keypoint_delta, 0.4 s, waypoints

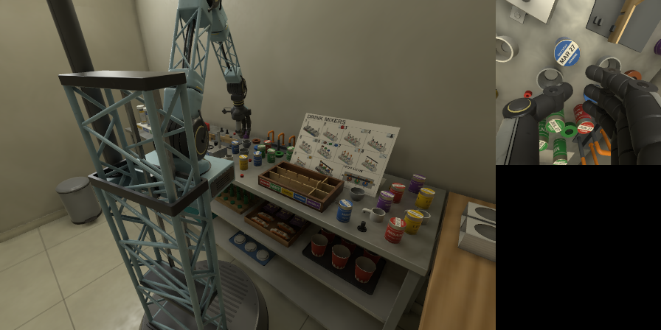R -47 439 1261, 6 98 17, 27 -18 94, 16, tips 0 -20 176, 30 18 178, 0 19 178, -30 18 178. Base. Camera 1367, -1 46 89, 100 3 0

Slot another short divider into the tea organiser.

R398501637499501498523499496t500499500i500500500m500500500r500499500 B500500500
